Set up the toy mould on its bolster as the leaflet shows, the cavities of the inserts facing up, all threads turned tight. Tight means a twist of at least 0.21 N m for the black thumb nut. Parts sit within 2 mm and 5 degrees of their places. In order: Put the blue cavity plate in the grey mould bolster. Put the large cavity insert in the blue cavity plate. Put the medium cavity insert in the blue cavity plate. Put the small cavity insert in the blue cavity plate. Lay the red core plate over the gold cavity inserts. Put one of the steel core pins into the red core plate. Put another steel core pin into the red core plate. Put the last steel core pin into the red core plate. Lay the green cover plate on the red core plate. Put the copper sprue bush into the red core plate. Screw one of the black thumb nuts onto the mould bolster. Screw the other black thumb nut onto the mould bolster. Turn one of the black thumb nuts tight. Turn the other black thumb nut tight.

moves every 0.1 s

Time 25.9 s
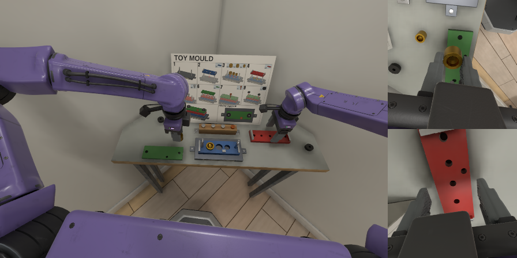C556 R586643339500600500496500400071e620556269 L489621323499600500485499401027e411538299

L572494500500504498500e563496520
L572500500500503498500e564502517
L572506501500503499500e565508515
L567518501500503499500e563516514
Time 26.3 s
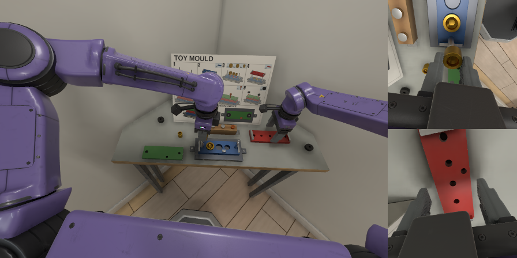C556 R586643339500600500496500400071e620556270 L512622323499600499481499402027e432537306

L559531501501503499500e558524512
L544540501
L526541500
L512533501
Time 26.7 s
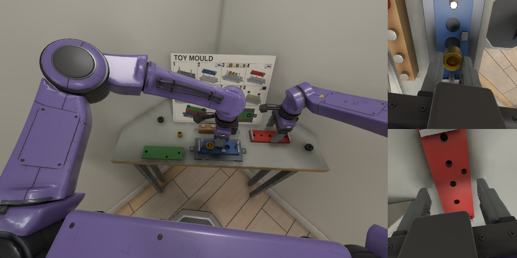C556 R586643339500600500496500400071e620556269 L525633323499600500479499402027e449545309

L503521501500501499500
L500511501
hold
hold
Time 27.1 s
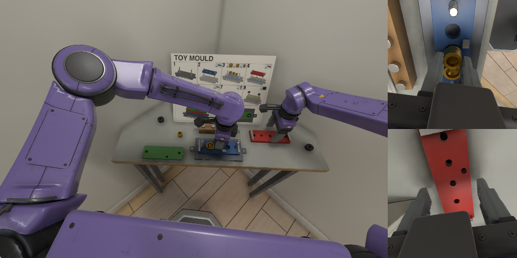C556 R586643339500600500496500400071e620556269 L526637323500600499478499402027e451548310

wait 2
L499501500
L499503500501500500500
L499505500
L499506500
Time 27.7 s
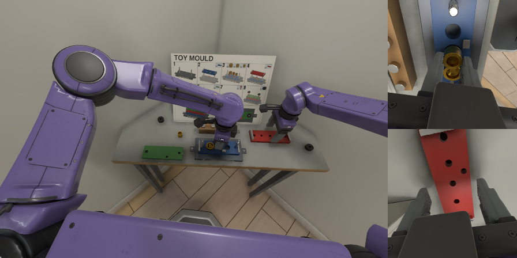C556 R586643339500600500496500400071e620556269 L526638323500600500478500402027e451548310

L499508500
L500510500
L500511500
L500510500
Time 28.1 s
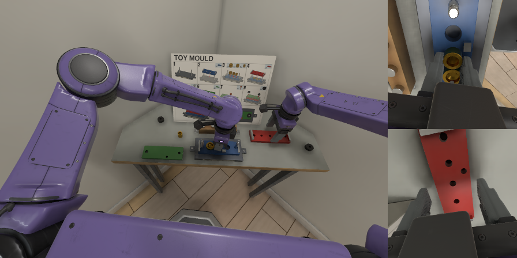C556 R586643339500600500496500400071e620556269 L526641323500600500478500402027e452549310

L500507500
hold
hold
L500501500500500500517
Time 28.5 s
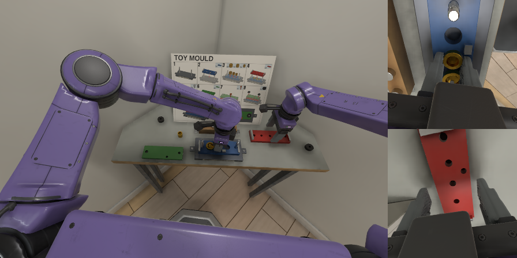C556 R586643339500600500496500400071e620556270 L526643323500600500478500402027e452550311

hold
hold
hold
L499497500
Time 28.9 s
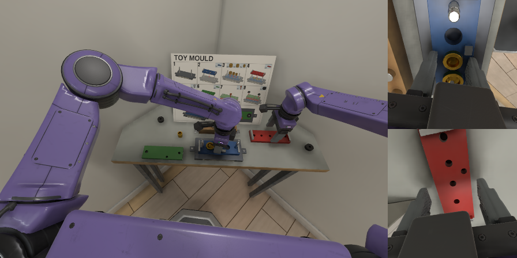C556 R586643339500600500496500400071e620556269 L526643323500600500478500402044e452550310

L499487500e495494499
L497473501500499500500e491489498
L490459504500498500500
L480452508500497500500
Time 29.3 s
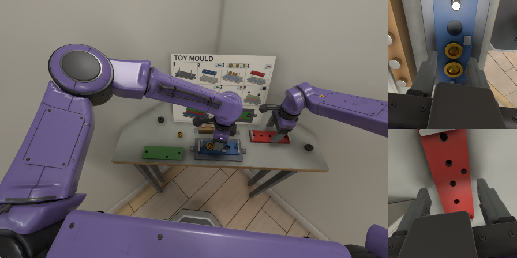C556 R586643339500600500496500400071e620556269 L524635324500600500479500402044e449547310

L465457515500496500500
L453469520500495500500e455484494
L444487524499493500500e450494496
L441501526499493500497e451502497
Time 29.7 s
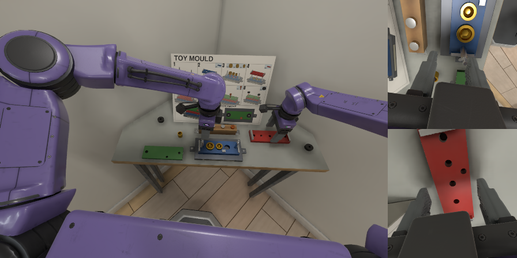C556 R586643339500600500496500400071e620556270 L510626330501600501485501401044e436541308

L441514526499493500500e454508497
L443522525500493501500e459514498
L448531522500493501500e465517499
L455536520500494501500
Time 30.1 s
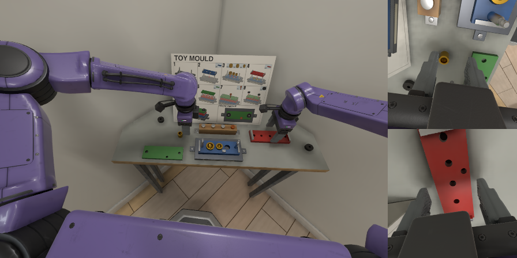C556 R586643339500600500496500400071e620556270 L492633338500600500493500400041e422545307

L469536513
L483532507500498500497
L494522502
L499513501
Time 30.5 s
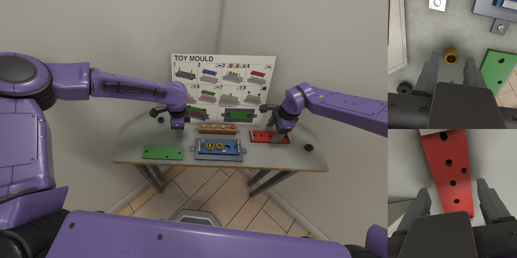C556 R586643339500600500496500400071e620556269 L486643341500600500496500400038e418550308

hold
L500502500
hold
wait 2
L500507500
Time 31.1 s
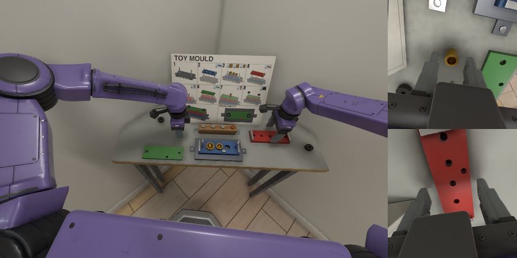C556 R586643339500600500496500400071e620556270 L486644341500600500496500400038e418550308

L500514500500500501500
L500514500
hold
L501502500
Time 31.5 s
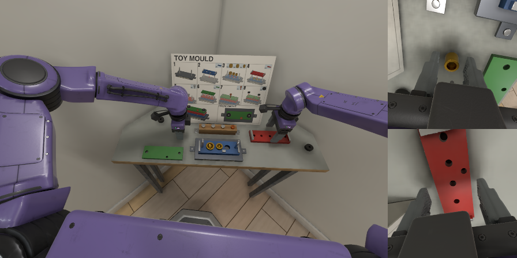C556 R586643339500600500496500400071e620556269 L486647341500600500496500400038e420552309

hold
hold
hold
L500500500500500500462
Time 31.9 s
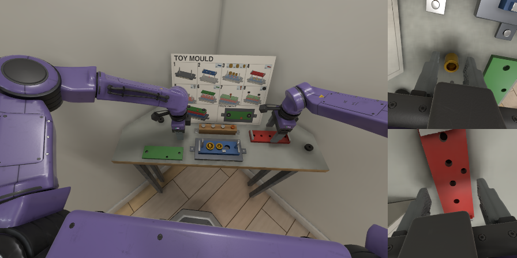C556 R586643339500600500496500400071e620556270 L486647341500600500496500400038e420552309

hold
hold
hold
L501493499e497500499
L502480499
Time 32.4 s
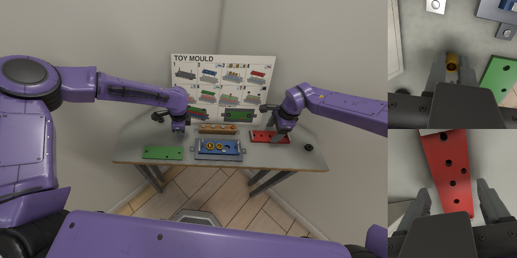C556 R586643339500600500496500400071e620556269 L486647341499600500496500400021e420552309

L509464496500498500500
L520452493500496500500
L534451487500493500500e520472494
L547458483500491500500e532476497
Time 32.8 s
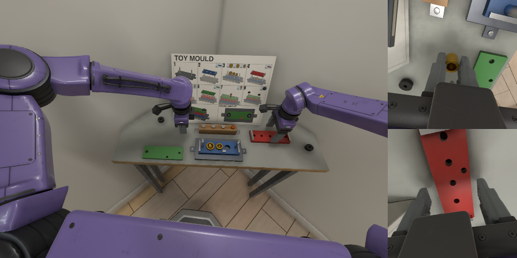C556 R586643339500600500496500400071e621556270 L491634339500600500499500400021e422545307

L556470479500489500500e542482500
L562481478500488500500
L565492476500488499500
L566501476500487499500
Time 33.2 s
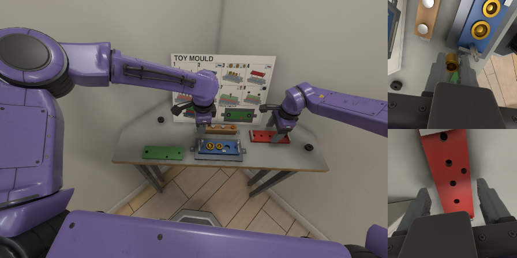C556 R586643339500600500496500400071e620556269 L510626332499600500512500401021e437539307

L565511476500488499500e559505499
L563519477500488499500e559512498
L553525481500490499500e551517498
L539527486501492499500e539517498
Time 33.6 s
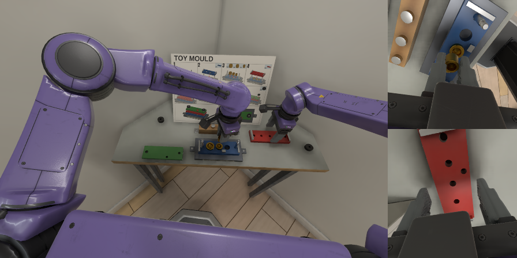C556 R586643339500600500496500400071e620556270 L530631325499600500526500403021e456542306

L523524492501495499500
L511517496
L504510499
hold
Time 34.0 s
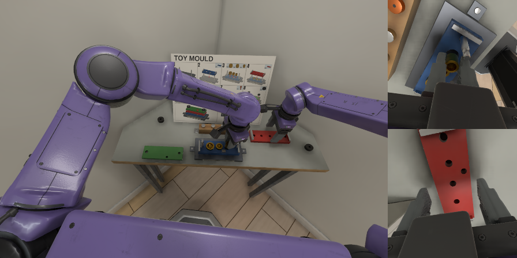C556 R586643339500600500496500400071e620556269 L536637323500600501530501405021e462546306

hold
hold
hold
L500500500499500500500
L499501499
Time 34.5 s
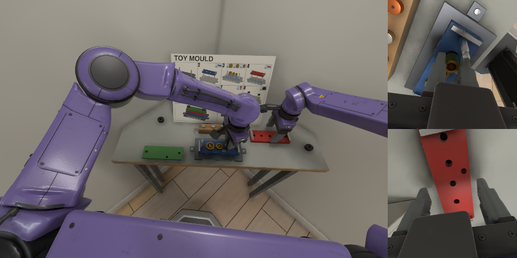C556 R586643339500600500496500400071e620556269 L536638323500600501530500405021e463546306

L500503499
L500505499
L500508500
L499510500
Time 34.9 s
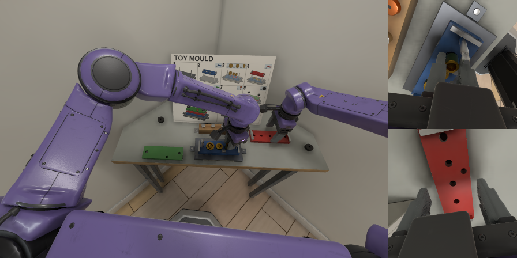C556 R586643339500600500496500400071e620556270 L537639322500600500530500405021e463547306

L499511500
L499511500
L500507500
hold
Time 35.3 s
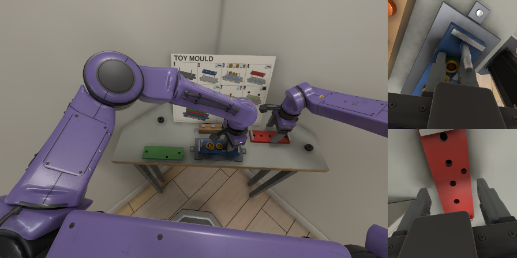C556 R586643339500600500496500400071e620556269 L536643322500600500530500405021e464548307

hold
hold
R500508500
R500515499
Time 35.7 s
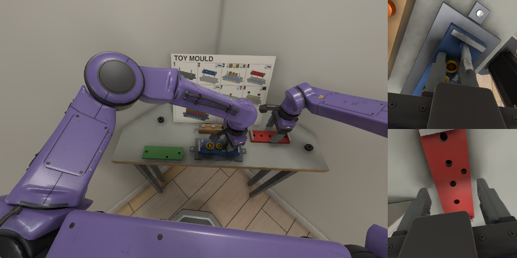C556 R586644339500600500496500400071e620556270 L536643323500600500530500405021e464549307

R500522499501500499500
R500522499 L500500500
R500516499
hold
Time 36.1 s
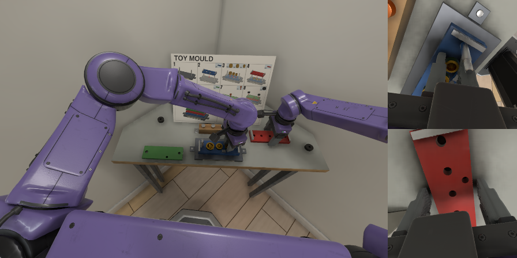C556 R586651339501600500496500400071e620559271 L536643322500600500530500405021e464549307

hold
hold
hold
R499499500500500500460 L500500500500500500517
R499499500500500500460
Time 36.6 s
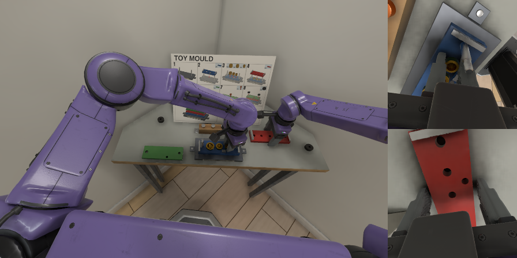C556 R586651339500600501496501400060e620559271 L536643322500600500530500405025e464549307

R499499500500500500460
R500499500500500500490
R499493500500500500490 L498492499
R499481500500500500490 L496477499
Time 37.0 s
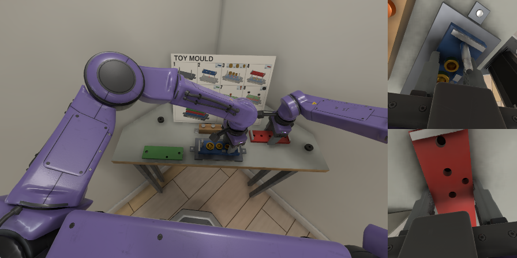C556 R586651338500600500496500400058e620559271 L536642322500600500530500405038e464548306

R493465499 L487462499500502500504e480478497
R484452496 L472453498500504500500e465471497
R471447492 L454456497500507500509e450470497
R459450489 L440466497500508500500e439473497
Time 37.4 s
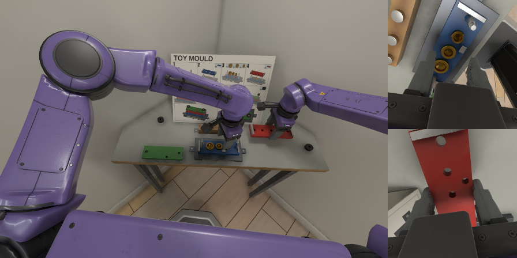C556 R581636337500600501496501400058e620554269 L527628322501600500525500403049e454540306

R450458486 L430480496499510500506e433481496
R444466485 L426492496499510501500e431489495
R440475484 L425503495499511501505e431497493
R438481483499500501500 L425510495500511501500e432503490
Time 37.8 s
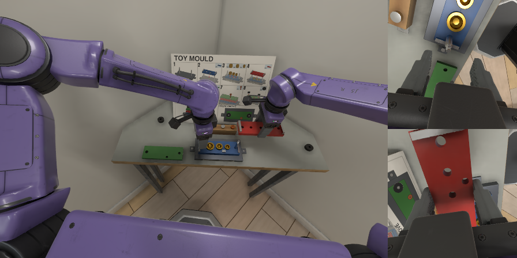C556 R563626333501600501495501400058e616547271 L504626321501600500514500401060e432535304

R436487482 L426517495500511501506e434510488
R436492482 L427523496500510501500e436515486
R436496482 L430530495499510501504e441520485
R436500482 L434537496499509501500e445524485
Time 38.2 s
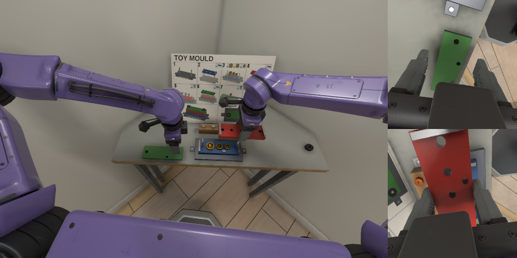C556 R543623327500600500495500400058e608544278 L481633320501600500503500400070e411539300

R443504484 L445540495499508501500e456526488
R454508487 L460540496500506501500
R469509491 L476532497
R483507495 L489521498
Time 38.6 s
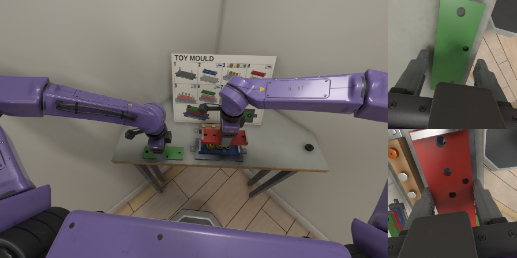C556 R528626323500600500495500400058e599544285 L469645319500600500496500400070e400547297

R493503498 L496511500
L498504500500500500500
L499502500
hold
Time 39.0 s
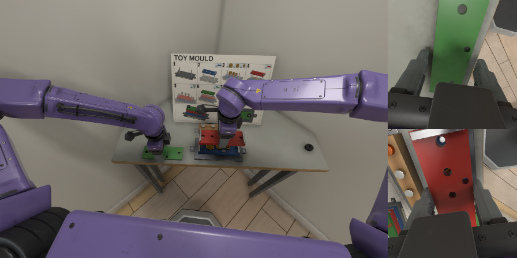C556 R527626323500600500495500400058e597544286 L468647319500600500496500400070e399548297

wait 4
R500499499
hold
hold
hold
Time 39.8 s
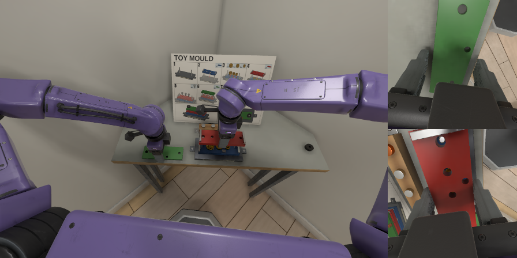C556 R527627323500600500495500400058e597544286 L468647319500600500496500400070e399548297

R500500499
R500503499500500499500
R500505499
R500508500
R500513500
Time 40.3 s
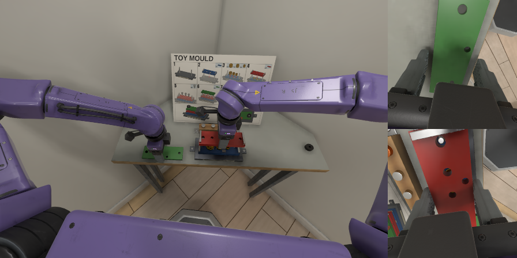C556 R527628322501600500495500400058e597545287 L468647319500600500496500400070e399548297

R500519500
R500525499
R500527499
R500524500501500500500
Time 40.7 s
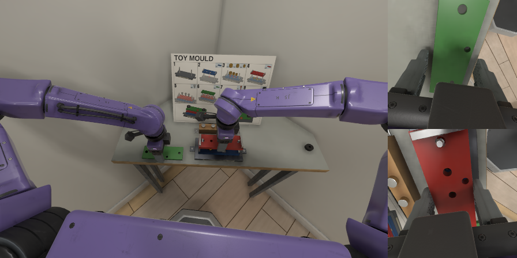C556 R527636322501600500496500400058e596548289 L468647319500600500496500400070e399548297

R500519499
R500512499
hold
hold
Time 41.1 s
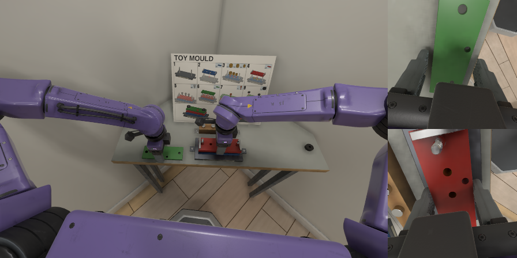C556 R527641322501600500496500400058e595551290 L468647319500600500496500400070e399548297

hold
R500500500500500500513
hold
hold
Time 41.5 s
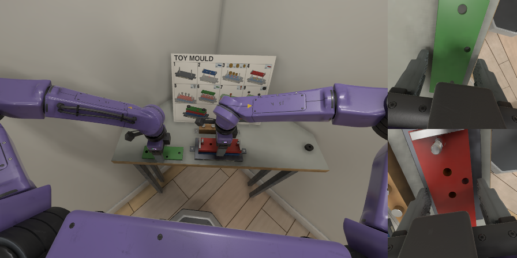C556 R527641323501600500496500400071e595551290 L468647319500600500496500400070e399548297

hold
R500495500
R500485500
R497478504
R492477513
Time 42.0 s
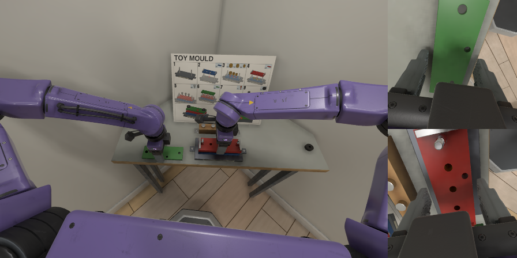C556 R527637323501600501495501400071e596549289 L468647319500600500496500400070e399548297

R484482525
R476489539
R470497548500500500493
R467503552500500501500
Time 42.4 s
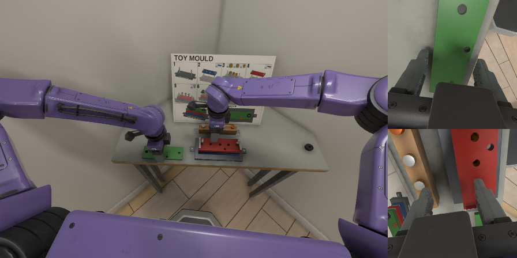C556 R519633335501600500495500400064e588549293 L468647319500600500496500400070e399548297

R470508546500500501488
R477511536
R486512523501500501482
R492509513
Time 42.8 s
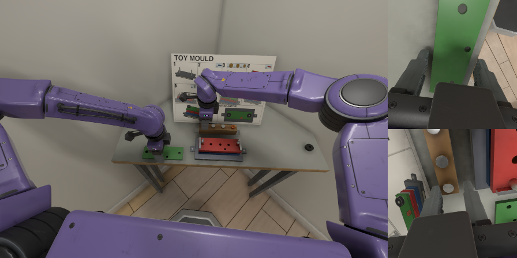C556 R512636346500600499496499400034e576554298 L468647319500600500496500400070e399548297

R497506506
R499502503
R500501501500500500500
hold
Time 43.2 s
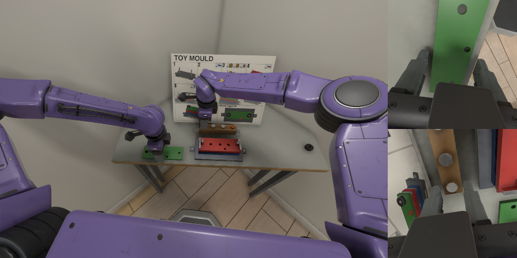C556 R511637348500600500495500400034e575556299 L468647319500600500496500400070e399548297

hold
hold
R500508500
R500515501
R500516501
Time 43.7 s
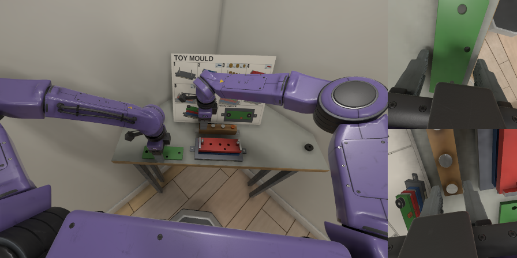C556 R511639348500600500495500400034e574557299 L468647319500600500496500400070e399548297

R500510501
hold
hold
hold
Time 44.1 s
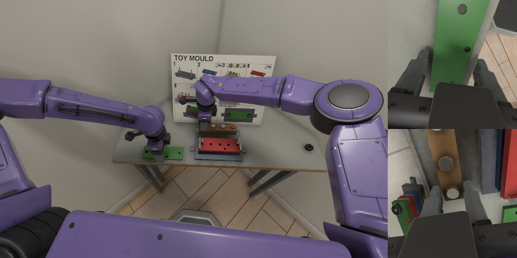C556 R511642348500600500495500400034e574558300 L468647319500600500496500400070e399548297

hold
R500500500500500499466
hold
hold
hold
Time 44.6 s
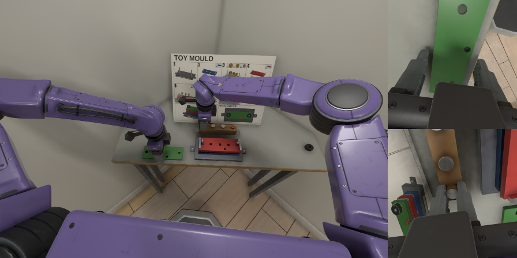C556 R511642348501600500495500400017e573558300 L468647319500600500496500400070e399548297

R500493500
R500481500
R501469497
R502464492
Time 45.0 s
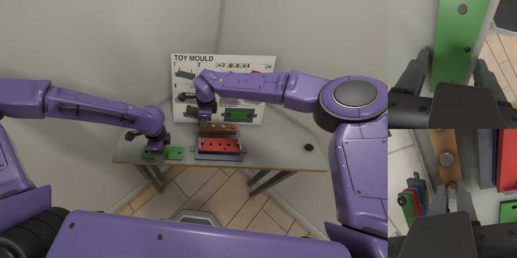C556 R511636348501600500495500400017e574556299 L468647319500600500496500400070e399548297

R506465479
R509469463
R513477449
R516488441
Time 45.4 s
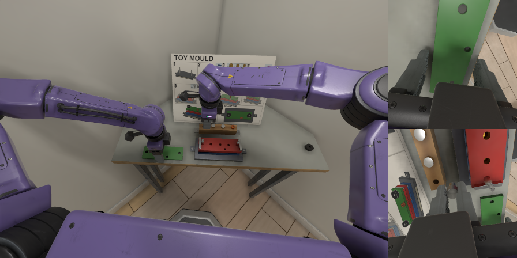C556 R514626336500600501496501400017e581548295 L468647319500600500496500400070e399548297

R515500446
R511512460
R506517477
R503516489
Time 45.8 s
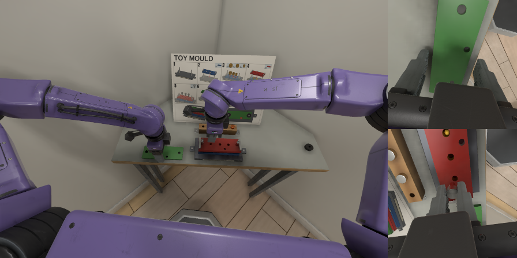C556 R518629324501600500496500400017e589546291 L468647319500600500496500400070e399548298

hold
R500504498
hold
hold
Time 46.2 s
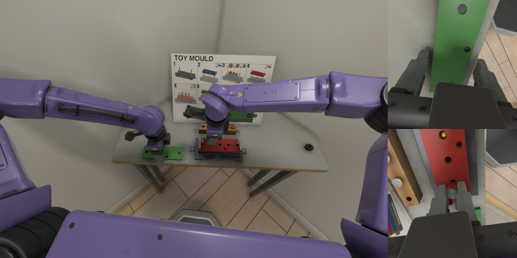C556 R518631323501600500495500400017e590547292 L468647319500600500496500400070e399548297

hold
R500502500
R500503499500500501500
R500505499
R500506499
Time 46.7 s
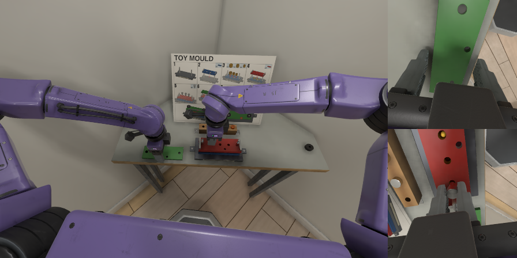C556 R518632323500600500496500400017e590547292 L468647319500600500496500400070e399548297

R500510500
R499513500
R499514500
R500513500
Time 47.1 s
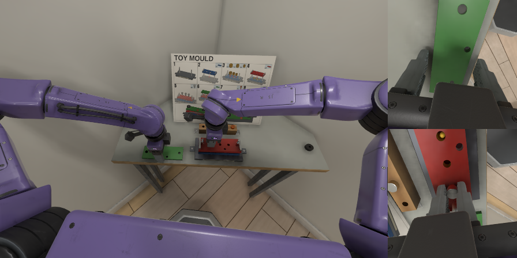C556 R517636323500600500495500400017e589549292 L468647319500600500496500400070e399548297

hold
hold
R500501500
hold
hold
R500500500500500500517
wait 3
